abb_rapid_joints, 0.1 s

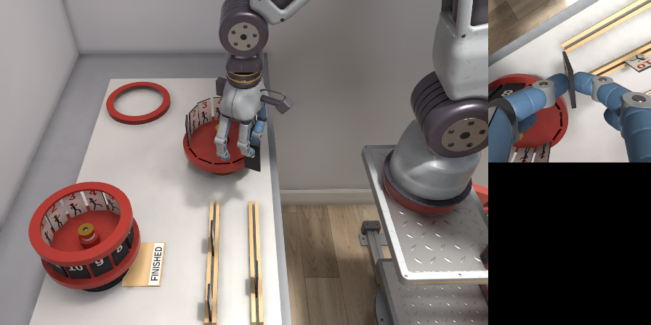R joints 2 7 129 0 44 -64, 660 -10 212, 0 1 -100, 47 88 0, 1, tips 18 -7 146, 18 10 147, -18 41 147, -18 -41 146. Torso joints 411. Base. Camera 677 619 807, -2 -70 -72, -100 3 0
MoveAbsJ [1.8,6.8,129.4,0.5,44.0,-64.0], vmax, fine, tool0;
g_MoveTo 0.7;
Set_thumb [17.9,-7.1,145.7];
Set_index [18.4,9.6,146.9];
Set_middle [-18.4,41.2,146.6];
Set_ring [-18.4,-40.8,146.4];
Set_torso [411.0];
Set_base [0.0,0.0,0.0];

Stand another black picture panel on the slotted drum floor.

MoveAbsJ [4.5,6.5,127.1,0.0,46.5,-90.6], vmax, fine, tool0;
g_MoveTo 0.0;
Set_thumb [17.8,-5.0,144.4];
Set_index [18.4,5.2,145.4];
Set_ring [-18.4,-41.3,146.6];
Set_base [0.0,0.1,0.0];
